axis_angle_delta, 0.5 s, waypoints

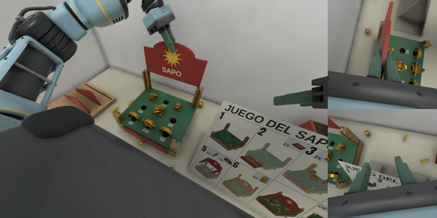R 465 -145 326, 52 24 -82, 43 -90 0, 49. L 573 206 331, 0 -58 -82, -100 0 0, 7. Base. Camera 179 36 508, 55 29 -78, 47 -88 0

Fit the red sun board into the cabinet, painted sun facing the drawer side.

right position: 0.0 0.0 0.0
left position: 0.1 0.2 -1.0; rotation: 0.88 0.47 0.00 0.5; gripper: 0.0
